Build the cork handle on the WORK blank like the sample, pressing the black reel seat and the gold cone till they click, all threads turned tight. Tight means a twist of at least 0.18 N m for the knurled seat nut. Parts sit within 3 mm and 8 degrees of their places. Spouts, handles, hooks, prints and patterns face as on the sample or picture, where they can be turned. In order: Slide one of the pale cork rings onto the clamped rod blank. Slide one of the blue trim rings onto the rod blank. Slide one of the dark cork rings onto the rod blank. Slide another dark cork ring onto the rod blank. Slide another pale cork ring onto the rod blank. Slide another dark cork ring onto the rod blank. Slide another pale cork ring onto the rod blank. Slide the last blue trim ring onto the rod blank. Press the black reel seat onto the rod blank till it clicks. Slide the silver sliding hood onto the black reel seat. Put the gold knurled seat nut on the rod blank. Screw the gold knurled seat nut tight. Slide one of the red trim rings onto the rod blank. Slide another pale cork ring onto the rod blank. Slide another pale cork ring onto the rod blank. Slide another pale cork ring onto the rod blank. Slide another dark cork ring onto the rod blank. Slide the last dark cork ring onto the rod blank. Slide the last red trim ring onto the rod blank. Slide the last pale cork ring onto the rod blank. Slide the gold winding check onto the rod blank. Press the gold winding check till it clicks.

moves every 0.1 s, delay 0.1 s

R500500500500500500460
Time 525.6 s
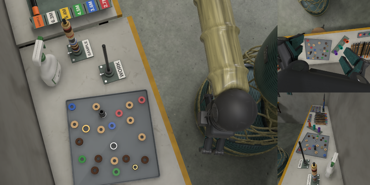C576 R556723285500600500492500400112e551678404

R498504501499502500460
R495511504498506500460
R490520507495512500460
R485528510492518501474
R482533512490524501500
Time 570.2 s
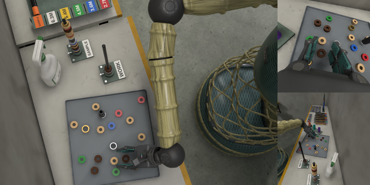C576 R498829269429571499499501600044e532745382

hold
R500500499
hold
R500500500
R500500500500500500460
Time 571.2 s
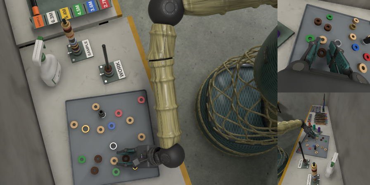C576 R498830269429571499499501600029e532746382

R500483503
R499470508
R497460514500501500500
R495454522
R495454528
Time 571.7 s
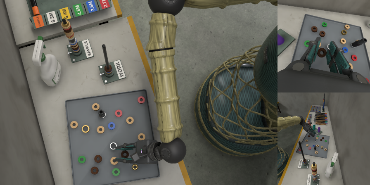C576 R497815274429571499500501600029e531738387

R494455532500501500500
R493457535500502500500
R492458537
R492460539501502500500
R492461540501502500500
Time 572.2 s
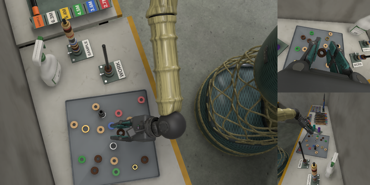C576 R493792292429570500501502600029e532723407

R492463540500502499500
R492464540500502499500
R492464542500502500500
R492465542501502500500
R491466543501502500500
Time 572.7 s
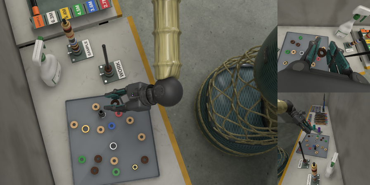C576 R489772314429571502504501600029e537711429

R491467544
R491469545500502500500e516491543
R491472547
R491476548
R491482547500501500500
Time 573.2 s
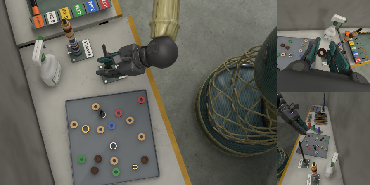C576 R484755339429571504507501600029e545704452

R492489544
R493498533
R496504521
R498504510
hold
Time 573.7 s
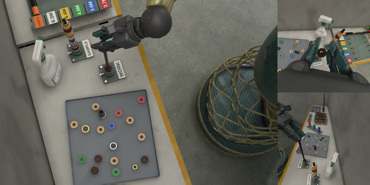C576 R480752357429571504508501600029e553704470

hold
hold
R500503499
R500506500
R500508500
R500509500
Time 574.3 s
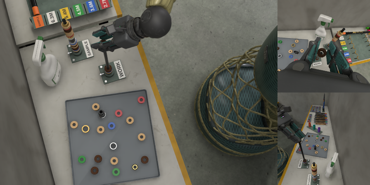C576 R480754357429571505508501600029e553705470

R500513499e496509499
R499520500e495512499
R499530500e494515499
R499538500e492520498
R499547500
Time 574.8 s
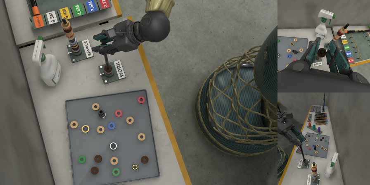C576 R480762357429571505508501600029e552709470

R499554500
R499557500
R499558500
R499558500
R499557500
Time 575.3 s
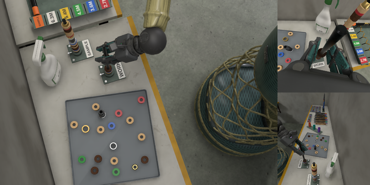C576 R480788357429570505508501600029e547722469

R499550500e492531495
R499542500
R499531500
R499521500
R499514500
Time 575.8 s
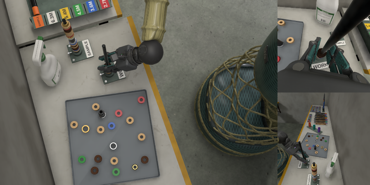C576 R479812357429571505508501600029e543736468

R498510500
R498510500
R497512500
hold
hold
R499506500
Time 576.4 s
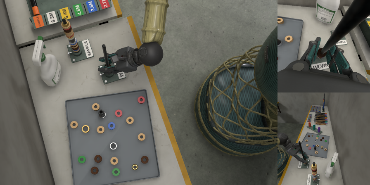C576 R479814357429570505508501600029e543737467

R500501500500500500515
R501500500
hold
hold
hold
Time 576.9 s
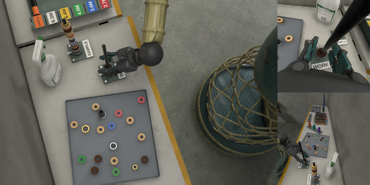C576 R480814357429570505508501600044e543737467

hold
R507500499
R517499498
R527499497
R533499495
R532499486
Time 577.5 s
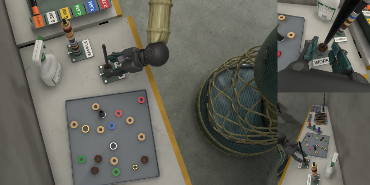C576 R486814357429570505508501600044e543737468

R526499474
R519500461
R514500452
R510500447
R508501446
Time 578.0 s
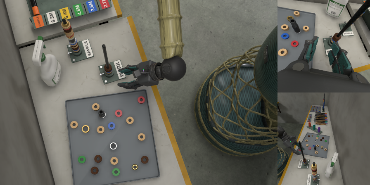C576 R499813341429570505508501600044e537737453

R505504446
R504507447
R502513454500500500500
R500518464
R497519478
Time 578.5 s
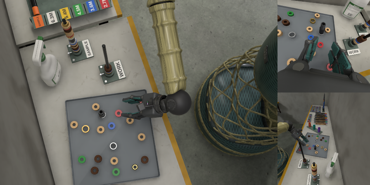C576 R503817313429571506508501600044e530741425

R497516490
R498509498
R499503500
hold
hold
